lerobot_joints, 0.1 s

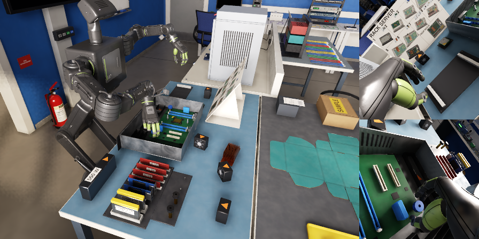R joints 83 35 -100 124 56 -112 141, 402 -173 39, 0 -1 -100, 58 -81 1, 40, tips 15 19 124, 24 75 125, 6 75 125, -10 41 60, -22 40 54. L joints 90 105 -75 125 95 -66 7, 350 404 192, 0 -1 -100, -96 26 0, 23, tips 15 -28 124, 24 -66 126, 6 -66 125, -10 -40 66, -21 -40 59. Torso joints 416. Base. Camera 787 -1040 745, -23 80 -56, 95 30 3
{"right_j1.pos": 83.3, "right_j2.pos": 35.2, "right_j3.pos": -99.8, "right_j4.pos": 123.8, "right_j5.pos": 55.5, "right_j6.pos": -112.1, "right_j7.pos": 141.5, "right_grip.pos": 42, "right_thumb_x.pos": 14.6, "right_thumb_y.pos": 19.4, "right_thumb_z.pos": 123.8, "right_index_x.pos": 23.7, "right_index_y.pos": 74.8, "right_index_z.pos": 125.3, "right_middle_x.pos": 5.7, "right_middle_y.pos": 74.7, "right_middle_z.pos": 125.0, "right_ring_x.pos": -10.0, "right_ring_y.pos": 41.4, "right_ring_z.pos": 60.1, "right_little_x.pos": -21.8, "right_little_y.pos": 40.3, "right_little_z.pos": 54.2, "left_j1.pos": 90.4, "left_j2.pos": 104.6, "left_j3.pos": -74.8, "left_j4.pos": 124.9, "left_j5.pos": 95.3, "left_j6.pos": -65.8, "left_j7.pos": 6.5, "left_grip.pos": 24, "left_thumb_x.pos": 14.6, "left_thumb_y.pos": -27.7, "left_thumb_z.pos": 124.0, "left_index_x.pos": 23.6, "left_index_y.pos": -65.9, "left_index_z.pos": 125.6, "left_middle_x.pos": 6.2, "left_middle_y.pos": -66.3, "left_middle_z.pos": 124.9, "left_ring_x.pos": -10.0, "left_ring_y.pos": -40.3, "left_ring_z.pos": 65.8, "left_little_x.pos": -21.3, "left_little_y.pos": -39.5, "left_little_z.pos": 59.2, "t1.pos": 416.5, "forward.pos": 0.0, "left.pos": 0.0, "turn_left.pos": 0.0}

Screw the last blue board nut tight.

{"right_j1.pos": 83.3, "right_j2.pos": 35.2, "right_j3.pos": -99.8, "right_j4.pos": 123.8, "right_j5.pos": 55.6, "right_j6.pos": -112.1, "right_j7.pos": 141.4, "right_grip.pos": 43, "right_thumb_x.pos": 14.7, "right_thumb_y.pos": 19.2, "right_thumb_z.pos": 123.8, "right_index_x.pos": 23.7, "right_index_y.pos": 74.6, "right_index_z.pos": 125.2, "right_middle_x.pos": 5.7, "right_middle_y.pos": 74.4, "right_middle_z.pos": 125.0, "right_ring_x.pos": -10.0, "right_ring_y.pos": 42.4, "right_ring_z.pos": 64.1, "right_little_x.pos": -22.0, "right_little_y.pos": 39.8, "right_little_z.pos": 56.2, "left_j1.pos": 90.4, "left_j2.pos": 104.6, "left_j3.pos": -74.8, "left_j4.pos": 124.9, "left_j5.pos": 95.3, "left_j6.pos": -65.8, "left_j7.pos": 6.5, "left_grip.pos": 24, "left_thumb_x.pos": 14.8, "left_thumb_y.pos": -27.1, "left_thumb_z.pos": 124.1, "left_index_x.pos": 23.5, "left_index_y.pos": -66.5, "left_index_z.pos": 125.2, "left_middle_x.pos": 6.6, "left_middle_y.pos": -66.4, "left_middle_z.pos": 124.9, "left_ring_x.pos": -10.0, "left_ring_y.pos": -40.4, "left_ring_z.pos": 66.0, "left_little_x.pos": -21.0, "left_little_y.pos": -39.5, "left_little_z.pos": 59.2, "t1.pos": 416.5, "forward.pos": 0.0, "left.pos": -0.1, "turn_left.pos": 0.0}
